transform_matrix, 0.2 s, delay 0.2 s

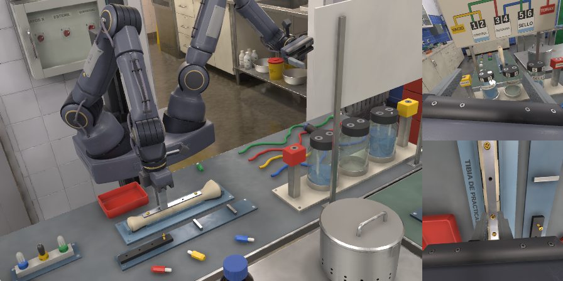R 421 -119 53, 0 -1 -100, 100 1 0, 17. L 318 544 299, 100 -4 -8, -6 -96 -27, 110. Base. Camera 1340 -429 741, -78 41 -47, 51 86 -9
right matrix: -0.013 1.000 0.000 0.421 1.000 0.013 -0.006 -0.119 -0.006 0.000 -1.000 0.053; gripper: 0.017
left matrix: 0.065 -0.060 0.996 0.318 -0.279 -0.960 -0.040 0.544 0.958 -0.275 -0.079 0.299; gripper: 0.110
base: 0.000 0.000 0.000

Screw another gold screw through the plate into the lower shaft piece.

right matrix: -0.799 0.601 0.004 0.421 0.601 0.799 -0.006 -0.119 -0.006 -0.002 -1.000 0.053
left matrix: 0.064 -0.059 0.996 0.318 -0.279 -0.959 -0.039 0.544 0.958 -0.276 -0.078 0.299
